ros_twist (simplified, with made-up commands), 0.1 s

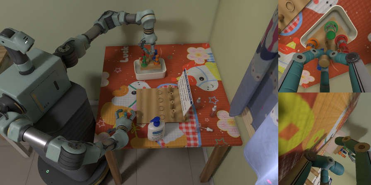R 386 213 22, -36 84 -40, -14 38 92, 48, tips 0 29 103, 30 17 147, -30 17 147. L 348 592 185, 6 1 -100, -92 -39 -6, 4, tips 0 10 144, 8 -4 144, -9 -5 144. Base. Camera 828 -375 1102, -32 55 -77, 88 48 -3

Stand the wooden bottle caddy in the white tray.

right_twist: {linear: {x: 0.000, y: 0.000, z: 0.000}, angular: {x: 0.00, y: 0.00, z: 0.00}}
right_gripper: {position: 0.048}
right_thumb: {thumb_x: 0.000, thumb_y: 0.000, thumb_z: 0.000}
right_index: {index_x: 0.000, index_y: 0.000, index_z: 0.000}
right_middle: {middle_x: 0.000, middle_y: 0.000, middle_z: 0.000}
left_twist: {linear: {x: 0.002, y: 0.001, z: -0.115}, angular: {x: 0.00, y: 0.00, z: 0.00}}
left_gripper: {position: 0.000}
left_thumb: {thumb_x: 0.000, thumb_y: 0.000, thumb_z: 0.000}
left_index: {index_x: 0.000, index_y: 0.000, index_z: 0.000}
left_middle: {middle_x: 0.000, middle_y: 0.000, middle_z: 0.000}
cmd_vel: {linear: {x: 0.000, y: 0.000}, angular: {z: 0.00}}
